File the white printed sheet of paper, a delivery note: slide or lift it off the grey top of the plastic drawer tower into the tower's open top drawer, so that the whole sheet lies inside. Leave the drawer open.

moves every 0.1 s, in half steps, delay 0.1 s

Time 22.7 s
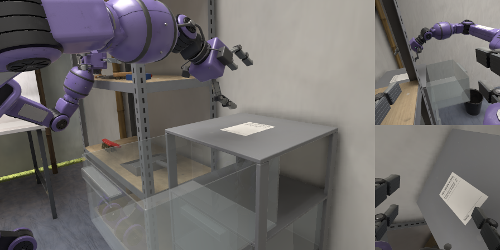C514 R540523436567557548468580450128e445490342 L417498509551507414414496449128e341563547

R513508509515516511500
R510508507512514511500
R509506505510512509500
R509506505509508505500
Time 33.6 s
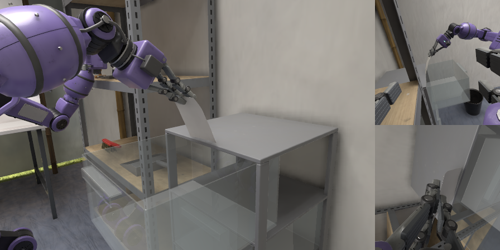C514 R492527403561563548451577461004e410514307 L417498509551507414414496449128e341563547

R484590488492500512500e480506490
R499602499493500510500e494500497
R503602503493500507500
R504602504495500506500
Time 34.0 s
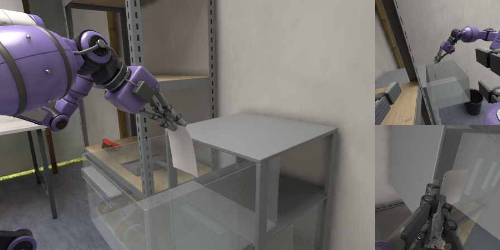C514 R490546402556570545445572457004e408515306 L417498509551507414414496449128e341563547

R504598504496500504500
R503596503495500506500
R503592503495500509540e523494510
R503586503495500509540e527494514
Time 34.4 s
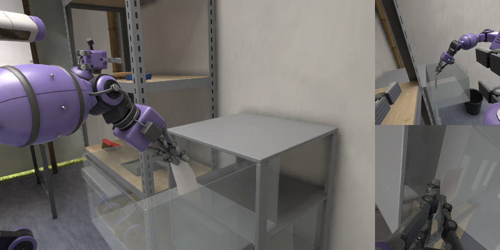C514 R491568403553574542442568454004e411516308 L417498509551507414414496449128e341563547

R501580501493500507540e529498516
R501564501495500506540e525498512
R501548499496500504540e519494509
R500526500497500503534e510496504
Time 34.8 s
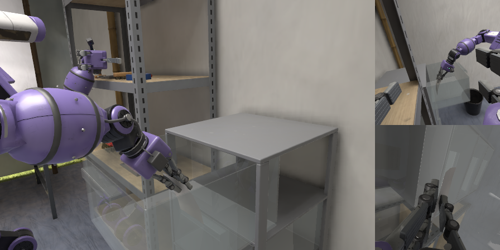C514 R492585403549578539439562451034e417515311 L417498509551507414414496449128e340563547

R499510499499500501500
R500500500
hold
hold
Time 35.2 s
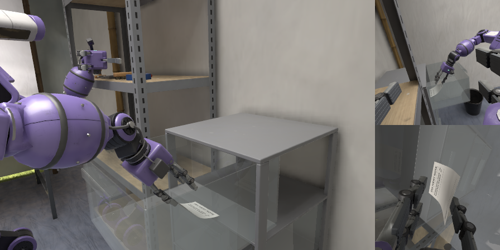C514 R492586403548579539439562451050e417515311 L417498509551507414414496449128e340563547

hold
hold
R491480495
R484458488
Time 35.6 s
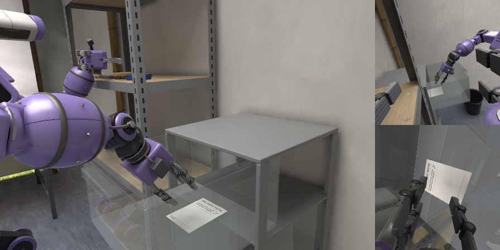C514 R491584403548579539439562451050e416515310 L418498510551507414414496449128e340563547

R482444487501500499500
R485438489
R490428491503500497500e471494487
R491420492504500496500e471492487
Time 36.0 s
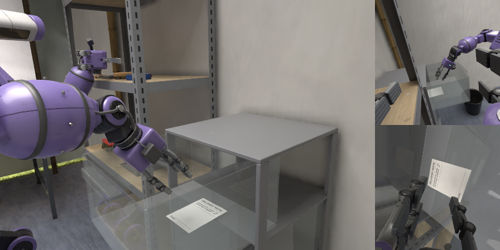C514 R488570400550577539439563452050e409515307 L418498510551507414414496449128e341563547

R493412496505500494500e475496488
R497406497507500493540
R499406499507500493540
R499410499504500493540
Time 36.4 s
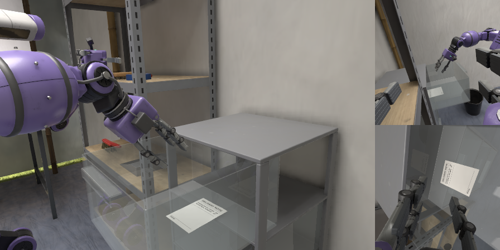C514 R487552399553574542442568454050e404515305 L417498509551507414414496449128e340563547

R500412500504500493540
R500418500505500494540
R499432499504500496540e503490503
R499450499504500496540
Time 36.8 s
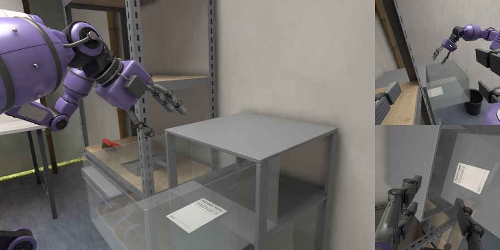C514 R486533399556569545446572457087e405514305 L417498509551507414414496449128e341563547

R499472501503500497536
hold
hold
hold
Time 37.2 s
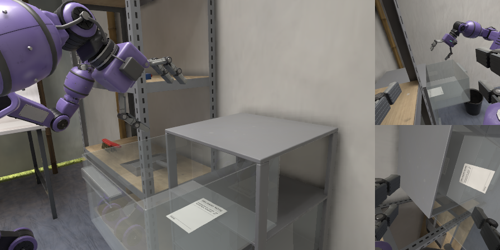C514 R486528399557568546447573458128e405514305 L417498509551507414414496449128e341563548

hold
hold
hold
hold
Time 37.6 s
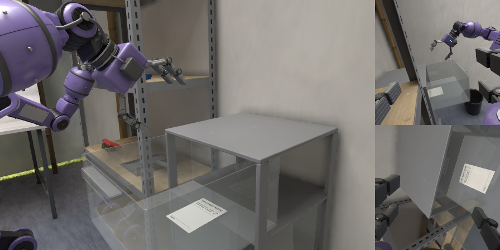C514 R486528399557568546447573458128e405514305 L417498509551507414414496449128e341563548

hold
hold
hold
hold
